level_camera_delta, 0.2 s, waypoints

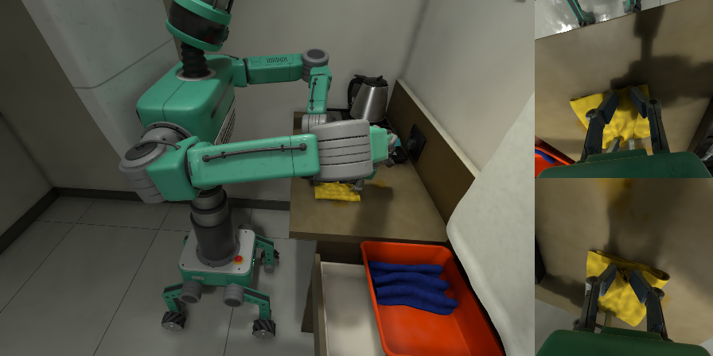R 295 606 681, -7 97 23, -9 23 -97, 24. L 174 611 720, 14 99 -1, 9 0 100, 21. Base. Camera 1400, 0 64 77, 100 1 0

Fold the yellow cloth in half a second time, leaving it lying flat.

R500505500501500500499 L500502500500500500501 B500500500
